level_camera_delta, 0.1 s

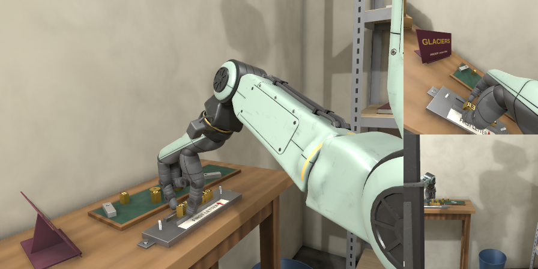R -53 248 575, -4 100 1, -75 -3 66, 13, tips 19 33 149, 21 78 150, 9 53 78, -13 50 71. Base. Camera 285, -1 19 98, 100 6 0

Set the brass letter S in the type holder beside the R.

R500500500500500500501t500501500i499501501m500500508r500499506 B500500500
